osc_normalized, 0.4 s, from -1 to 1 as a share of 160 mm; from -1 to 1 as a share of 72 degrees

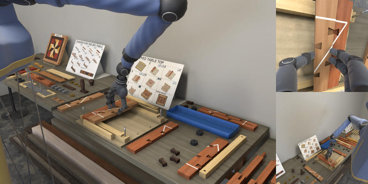R 480 -412 72, 11 27 -96, 41 86 29, 43, tips 0 -32 176, 15 33 179, -15 33 178. Base. Camera -776 -993 724, 88 31 -37, 32 -95 -2

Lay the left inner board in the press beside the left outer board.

[-0.006, 0.000, -0.023, -0.005, -0.008, -0.001, 0.63, 0.000, -0.043, 0.030, 0.000, 0.032, 0.019, 0.000, 0.035, 0.016, 0.000, 0.000, 0.000]
